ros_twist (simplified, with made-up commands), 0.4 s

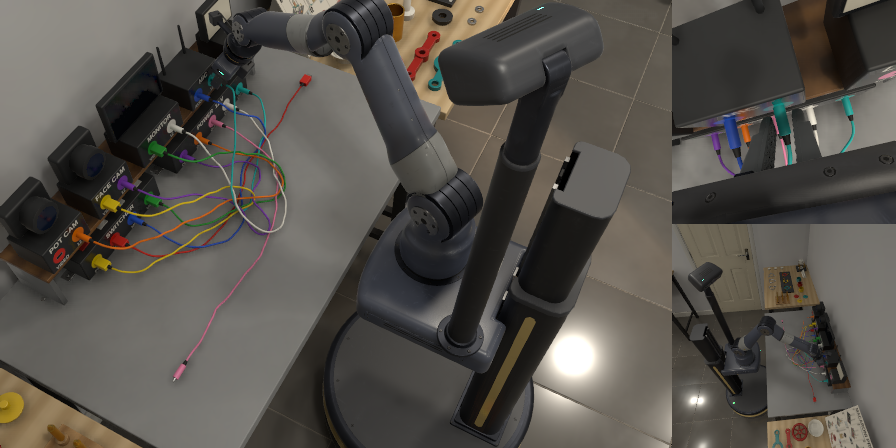R 672 -147 154, 50 1 -87, 0 -100 -1, 20. Base. Camera -123 783 1320, 26 -50 -83, -88 -47 0

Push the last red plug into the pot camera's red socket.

twist: {linear: {x: -0.002, y: 0.003, z: -0.002}, angular: {x: 0.00, y: 0.00, z: 0.00}}
gripper: {position: 0.020}
cmd_vel: {linear: {x: -0.001, y: 0.000}, angular: {z: -0.002}}
